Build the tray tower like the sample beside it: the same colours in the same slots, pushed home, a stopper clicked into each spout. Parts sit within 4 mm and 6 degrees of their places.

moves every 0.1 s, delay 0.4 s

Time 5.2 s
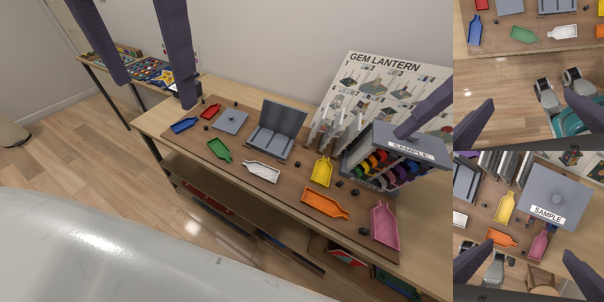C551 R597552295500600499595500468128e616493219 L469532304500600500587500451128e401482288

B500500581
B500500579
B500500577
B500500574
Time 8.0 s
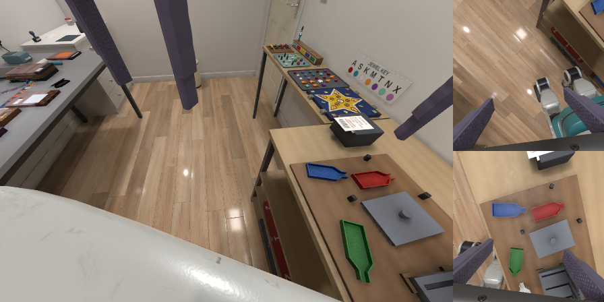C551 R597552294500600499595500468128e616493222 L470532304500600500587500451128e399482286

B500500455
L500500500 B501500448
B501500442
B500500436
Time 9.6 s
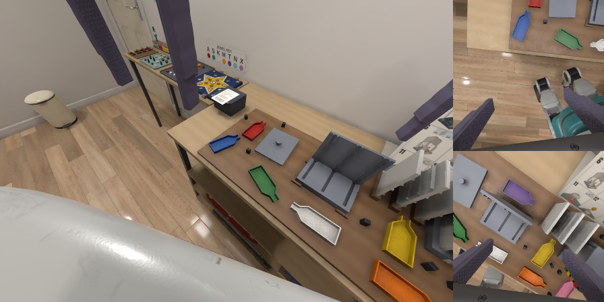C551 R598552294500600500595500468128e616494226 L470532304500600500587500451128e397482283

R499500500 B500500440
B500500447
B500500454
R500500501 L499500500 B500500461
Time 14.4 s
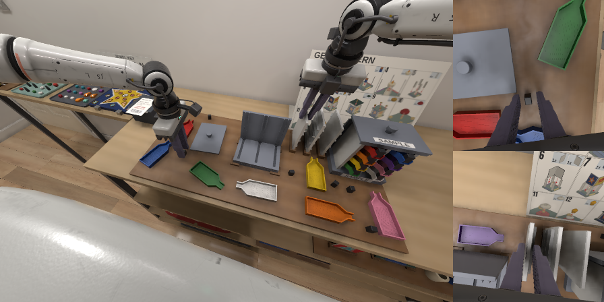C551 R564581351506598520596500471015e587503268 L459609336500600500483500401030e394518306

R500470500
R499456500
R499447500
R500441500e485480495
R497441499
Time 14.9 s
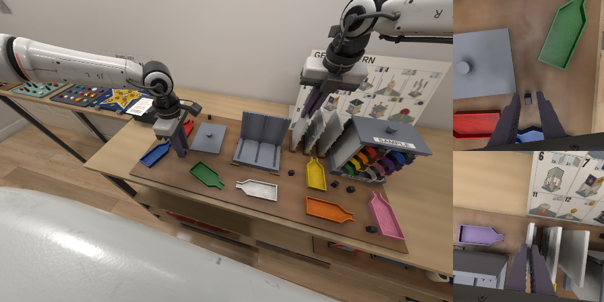C551 R564578351506598520596500471007e587502268 L458609336500600500483500401030e394518306

R483447496
R467458492
R453476489
R444493487
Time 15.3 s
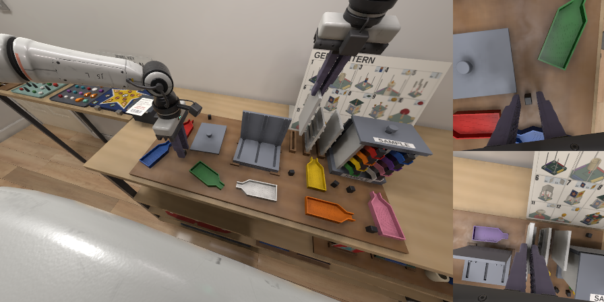C551 R564556351506598520596500471007e583495266 L459609336500600500483500401030e394518306

R441501487
R440501486
R440502485
R444503487
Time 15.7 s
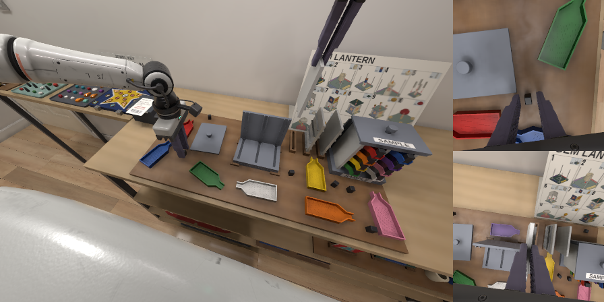C551 R554539349506598520596500471007e572488266 L459609336500600500483500401030e394518306

R459509490e477498500
R475513494
R489509498
R497504499
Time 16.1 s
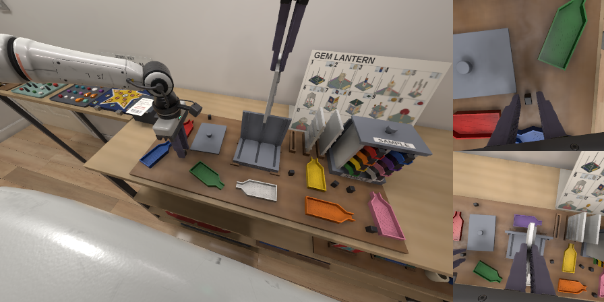C551 R525539342506598520596500471007e560486266 L459609336500600500483500401030e394518306

hold
hold
hold
R500501500
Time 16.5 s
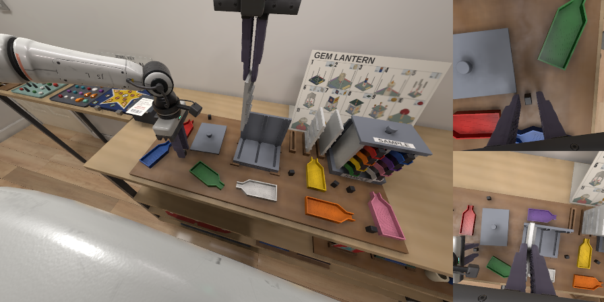C551 R512543339506598520596500471007e553485267 L459609336500600500483500401030e394518306

R499503500
R500507500
R500509500
R500507500
hold
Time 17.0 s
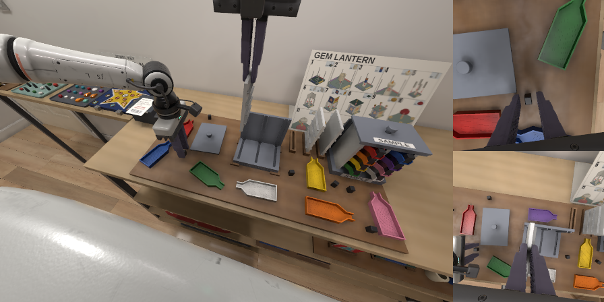C551 R512543339506598520596500471007e554485267 L459609336500600500483500401030e394518306

R500500500
hold
R500502500
R500514500
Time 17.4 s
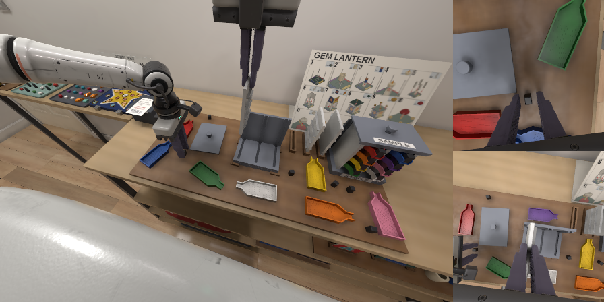C551 R511546339506598520596500471007e554486267 L459609336500600500483500401030e394518306

R500529501
R500540501
R500545500
R500543500
R500538500
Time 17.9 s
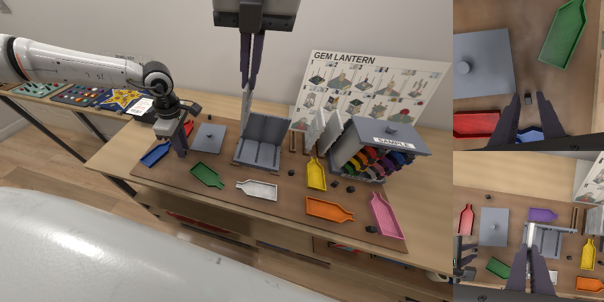C551 R512549339506598520596500471007e555487268 L459609336500600500483500401030e394518306

R500530500
R500523501
R500512500
R500503500
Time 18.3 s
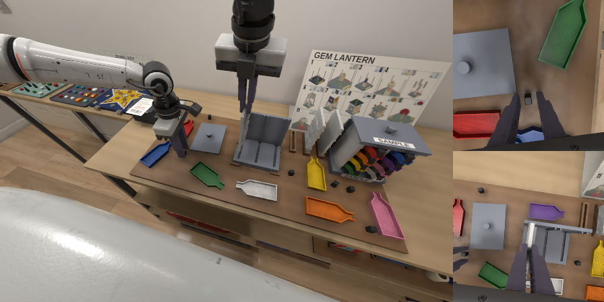C551 R512567339506598520596500471007e558491271 L459609336500600500483500401030e394518306

hold
hold
R500500500500500500517
hold
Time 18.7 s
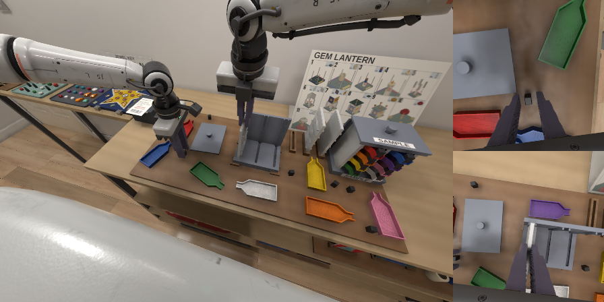C551 R512578339506598520596500471007e558495273 L459609336500600500483500401030e394518306

hold
hold
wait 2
R500491500
R500474500
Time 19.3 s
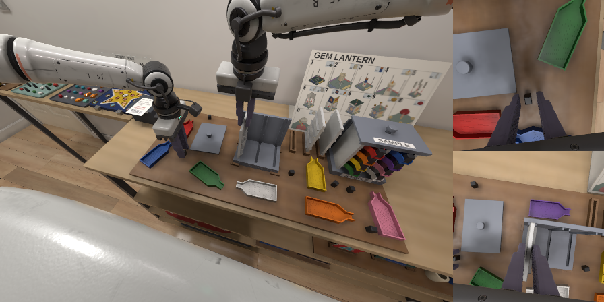C551 R512578339506598520596500471024e558495273 L459609336500600500483500401030e394518306

R514471502498500500500
R539485505496500501500e522497495
R557498508495500502500
R563502508494500502500
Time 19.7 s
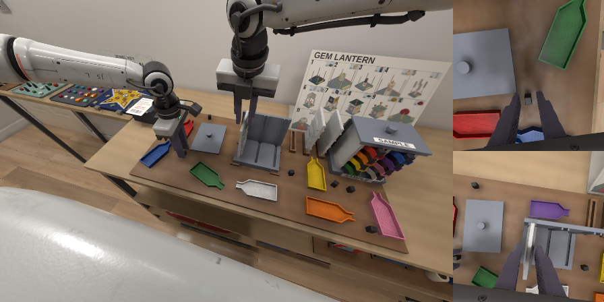C551 R512575339506598520596500471024e558495273 L459609336500600500483500401030e394518306

R563502508494500501500
R563502509495500501500
R563502509495500501500
R563502509494500501500
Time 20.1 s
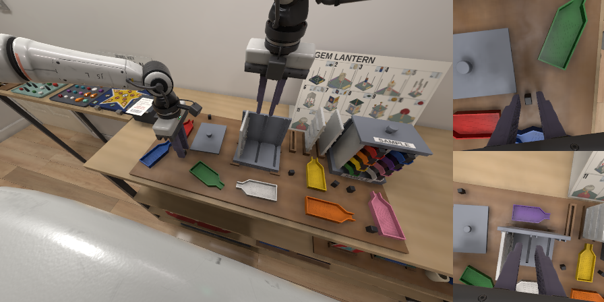C551 R530569342504599514596500471024e567493270 L458609336500600500483500401030e394518306

R558505508495500501500
R549512506496500501500
R533520504497500500500
R514528502
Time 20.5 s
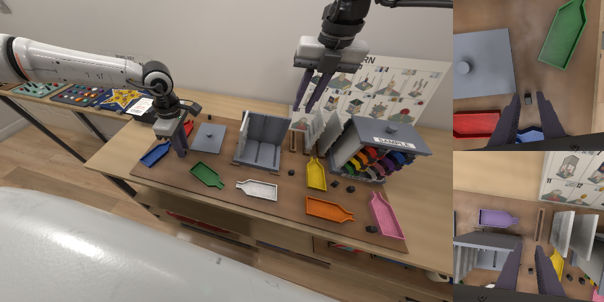C551 R557569345501600506596500471024e580499270 L459609336500600500483500401030e394518306

R502524501
R499512500
hold
hold
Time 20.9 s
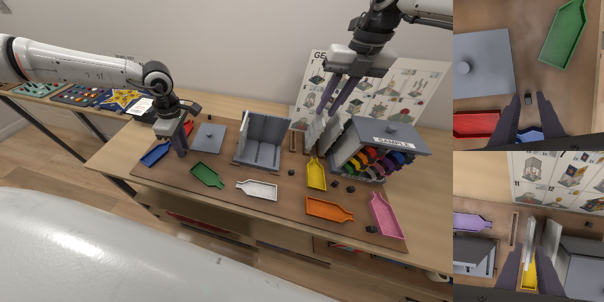C551 R576576347500600500596500471024e584508273 L458609336500600500483500401030e394518306

hold
R500499500500500500476
hold
hold
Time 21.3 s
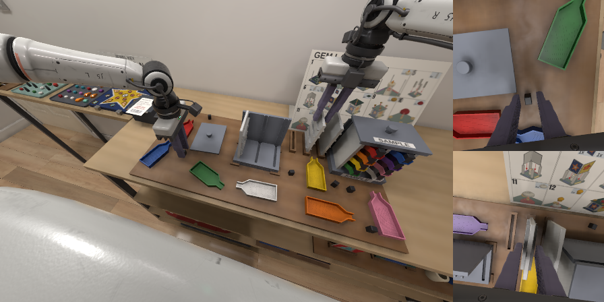C551 R576581347500600500596500471024e585511273 L459609336500600500483500401030e394518306

hold
hold
hold
R499493499
R497481497
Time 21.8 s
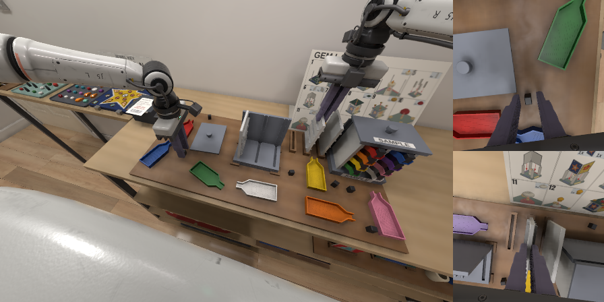C551 R576581347500600500596500471007e585510273 L459609336500600500483500401030e394518306

R489474488
R477476473e511471481
R469479463e514467475
R464481459e511470475
R463481458e507474477
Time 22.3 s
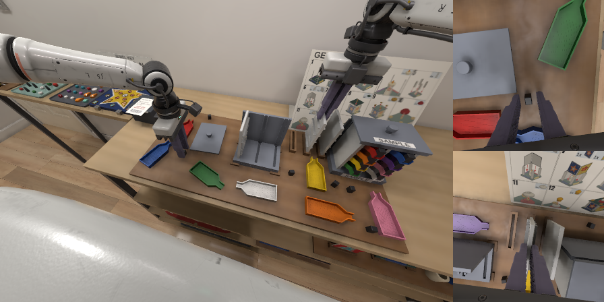C551 R575577347501600500596499471007e585509272 L458609336500600500483500401030e394518306

R463481457499500501500e504477479
R463481457e501478480
R462481458
R461479464
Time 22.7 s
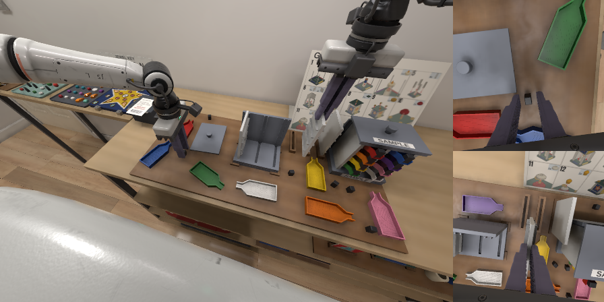C551 R565569335501600501596500471007e590496263 L459609336500600500483500401030e394518306

R459475475
R464473498
R473474527
R482476546
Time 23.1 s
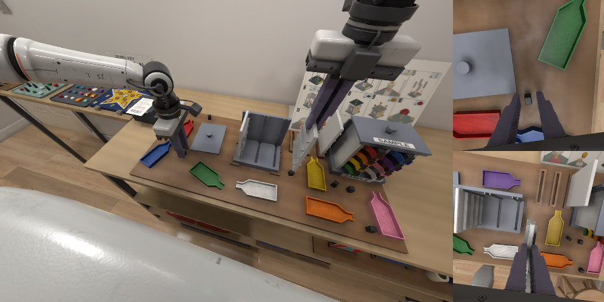C551 R546560314500600501596500471007e590486253 L459609336500600500483500401030e394518306

R486479550
R489485543
R492496532
R495504521 L500500500
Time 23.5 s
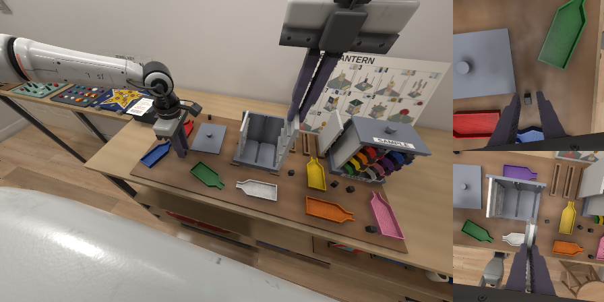C551 R532548314500600500596500471007e580481256 L459609336500600500483500401030e394518307

R499504510
R500501503
hold
hold
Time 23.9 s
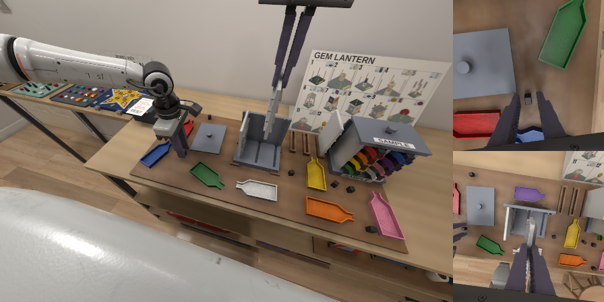C551 R527542331500600499596500471007e563488268 L459609336500600500483500401030e394518306

hold
R501501501
R501503501
R500507501
R500510500
